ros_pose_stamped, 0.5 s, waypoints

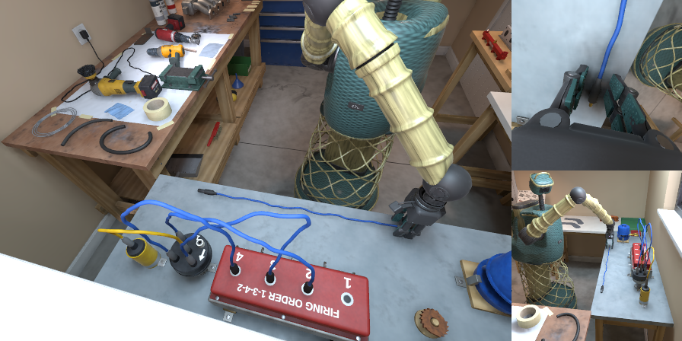R 570 281 839, 0 0 -100, -96 -30 0, 40. Base. Camera 1037 103 1536, -49 -37 -79, -52 85 -8
pose: {position: {x: 0.5704, y: 0.2814, z: 0.8391}, orientation: {x: -0.805, y: 0.593, z: -0.001, w: 0.000}}
gripper: {position: 0.0396}
base: {forward: 0.0000, left: 0.0000, turn_left: 0.000}

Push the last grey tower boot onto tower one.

pose: {position: {x: 0.5705, y: 0.2814, z: 0.8388}, orientation: {x: -0.807, y: 0.591, z: -0.001, w: 0.000}}
gripper: {position: 0.0020}
